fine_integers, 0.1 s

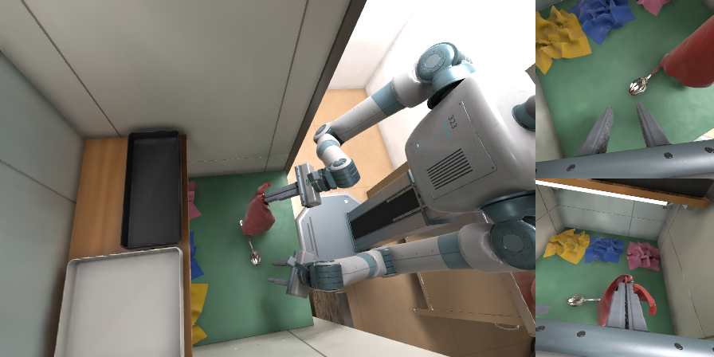R 558 -16 1032, 77 0 -64, 0 -100 0, 2. L 555 208 897, 43 -16 -89, -37 -93 -1, 45. Base. Camera 696 257 1850, -16 -38 -91, -98 13 12
55759,-1563,103243,28382,12,13392,179,55489,20826,89742,29302,-5650,7105,4482,0,0,0

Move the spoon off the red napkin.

54654,-1950,102943,28304,35,13479,0,56472,19279,89263,28530,-7950,6231,4482,-2,0,-1
